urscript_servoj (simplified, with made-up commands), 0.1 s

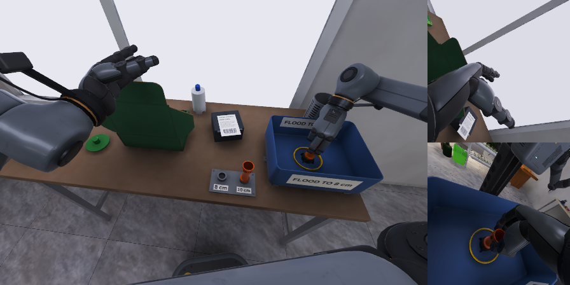R joints 48 89 -66 79 -55 97 47, 429 -403 110, -1 -1 -100, -66 75 0, 28, tips 17 24 123, 25 67 124, 6 69 125, -14 43 56. L joints 13 57 6 144 -142 51 -37, 492 90 407, 51 -85 14, -84 -47 26, 96, tips 17 13 122, 29 -106 123, 6 -107 125, -18 -107 121. Torso joints 583. Base. Camera 124 -10 572, 62 -8 -78, -13 -99 0
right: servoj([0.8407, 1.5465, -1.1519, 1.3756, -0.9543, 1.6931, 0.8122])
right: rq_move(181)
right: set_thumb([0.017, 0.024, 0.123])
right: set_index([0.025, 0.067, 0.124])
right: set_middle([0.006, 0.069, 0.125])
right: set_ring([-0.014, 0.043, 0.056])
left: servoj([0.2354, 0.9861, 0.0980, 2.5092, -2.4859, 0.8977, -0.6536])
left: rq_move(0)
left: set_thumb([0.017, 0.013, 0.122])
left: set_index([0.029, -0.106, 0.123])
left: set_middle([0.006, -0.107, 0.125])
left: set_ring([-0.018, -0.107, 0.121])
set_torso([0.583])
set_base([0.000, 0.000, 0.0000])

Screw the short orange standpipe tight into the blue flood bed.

right: servoj([0.7054, 1.6861, -1.1245, 1.4843, -0.7352, 1.4071, 1.0899])
right: rq_move(221)
right: set_thumb([0.018, 0.040, 0.120])
right: set_index([0.024, 0.059, 0.122])
right: set_middle([0.006, 0.059, 0.122])
right: set_ring([-0.013, 0.043, 0.056])
left: servoj([0.2384, 0.9857, 0.0952, 2.5067, -2.4869, 0.8985, -0.6535])
set_base([0.000, 0.000, 0.0004])
